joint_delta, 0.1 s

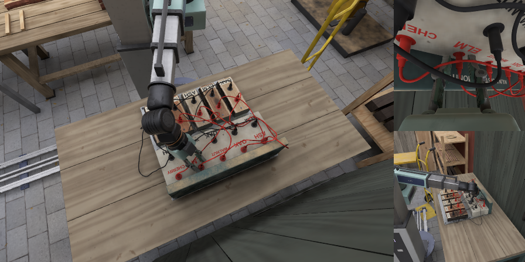R joints 100 83 98 98 33 -67 -69, 37 -726 921, 44 -37 -82, 64 77 0, 30. Torso joints 696. Base. Camera 14 -905 1606, 5 41 -91, 99 -13 -1

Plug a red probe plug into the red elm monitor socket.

R506526502502473445488500 B500500500
